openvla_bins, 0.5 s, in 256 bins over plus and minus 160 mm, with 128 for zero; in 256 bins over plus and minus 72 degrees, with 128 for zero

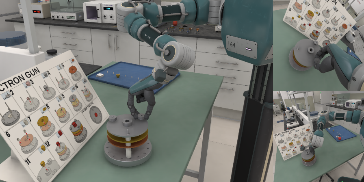R 15 74 817, 1 92 39, -92 -14 36, 16, tips 16 30 124, 24 61 126, 6 62 126, -10 43 56, -22 42 51. Base. Camera 523, -1 -91 -41

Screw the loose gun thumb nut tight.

129 127 128 129 148 137 4 128 128 128 128 128 128 128 128 128 128 128 128 128 128 128 128 128 128
